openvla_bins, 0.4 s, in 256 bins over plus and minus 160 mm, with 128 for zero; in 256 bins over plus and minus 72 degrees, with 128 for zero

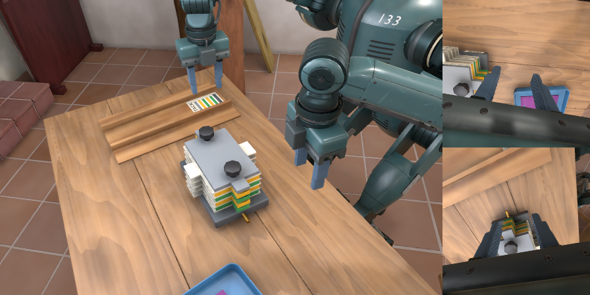R -36 -150 871, 5 73 68, 94 -27 21, 51. L 155 40 639, 7 73 68, 32 63 -71, 51. Base. Camera 671, -7 -73 -68

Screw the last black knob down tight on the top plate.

129 100 150 127 119 120 118 128 128 128 128 128 128 118 128 128 128
